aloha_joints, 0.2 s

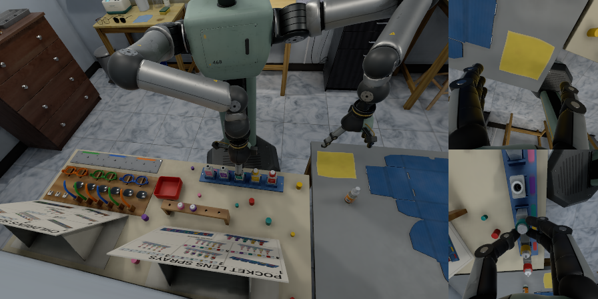R joints 107 8 -110 100 -69 13 14, 481 10 860, 0 0 -100, -97 23 0, 8, tips 0 -14 144, 23 13 146, 0 12 146, -23 79 145. L joints 137 68 -141 121 -77 11 -131, 418 393 890, -1 0 -100, 4 -100 0, 126, tips 0 76 145, 23 -74 147, 0 -74 147, -23 -74 147. Torso joints 650. Base. Camera 916 24 1557, -60 -9 -79, 1 99 -12
[2.399, 1.187, -2.457, 2.116, -1.350, 0.188, -2.278, 1.00, 0.000, 0.076, 0.145, 0.023, -0.074, 0.147, 0.000, -0.074, 0.147, -0.023, -0.074, 0.147, 1.871, 0.148, -1.928, 1.737, -1.208, 0.235, 0.247, 0.07, 0.000, -0.014, 0.144, 0.023, 0.013, 0.146, 0.000, 0.012, 0.146, -0.023, 0.079, 0.145, 0.650, 0.000, 0.000, 0.000]

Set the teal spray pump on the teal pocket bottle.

[2.398, 1.187, -2.457, 2.116, -1.349, 0.187, -2.278, 1.00, 0.000, 0.076, 0.145, 0.023, -0.074, 0.147, 0.000, -0.074, 0.147, -0.023, -0.074, 0.147, 1.860, 0.153, -1.922, 1.722, -1.224, 0.229, 0.758, 0.00, 0.000, -0.007, 0.141, 0.023, 0.007, 0.144, 0.000, 0.008, 0.144, -0.023, 0.078, 0.145, 0.650, 0.000, 0.000, 0.000]
